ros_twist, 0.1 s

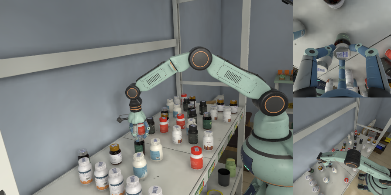R 604 -28 103, -1 0 -100, -15 -99 0, 40, tips 0 -28 146, 25 14 146, -24 14 146. Base. Camera 429 973 601, 11 -96 -27, -99 -9 -8

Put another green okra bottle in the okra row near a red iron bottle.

twist: {linear: {x: 0.004, y: -0.004, z: 0.082}, angular: {x: 0.00, y: 0.00, z: 0.00}}
gripper: {position: 0.025}
thumb: {thumb_x: 0.000, thumb_y: 0.020, thumb_z: -0.010}
index: {index_x: -0.013, index_y: -0.012, index_z: -0.011}
middle: {middle_x: 0.020, middle_y: -0.012, middle_z: -0.010}
cmd_vel: {linear: {x: 0.000, y: 0.000}, angular: {z: 0.00}}
